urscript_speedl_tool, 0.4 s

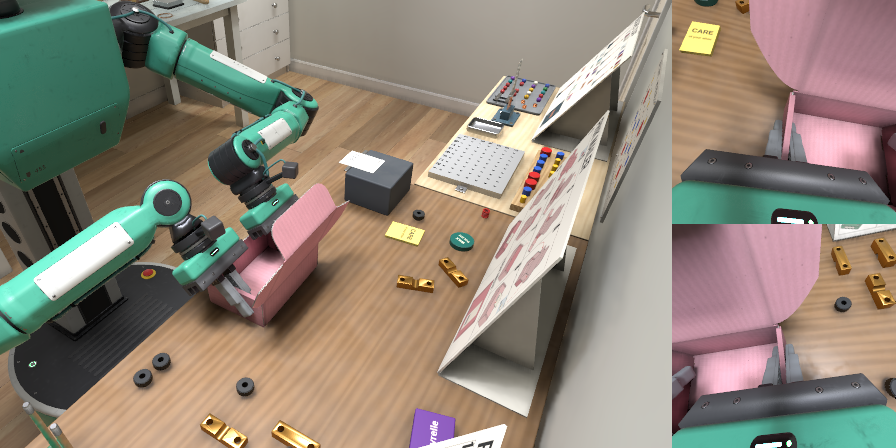R -131 598 522, 58 75 -32, -48 0 -88, 6. L -55 612 671, 57 76 -32, -48 0 -88, 7. Base. Camera 632, 1 63 78, 100 -2 0

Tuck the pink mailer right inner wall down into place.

speedl(in_tool([-0.029, -0.001, 0.031, 0.00, 0.00, 0.00]), a=5) # right
rq_move(243) # right
speedl(in_tool([0.000, 0.000, -0.001, 0.00, 0.00, 0.00]), a=5) # left
rq_move(236) # left
set_base([0.000, 0.000, 0.000])
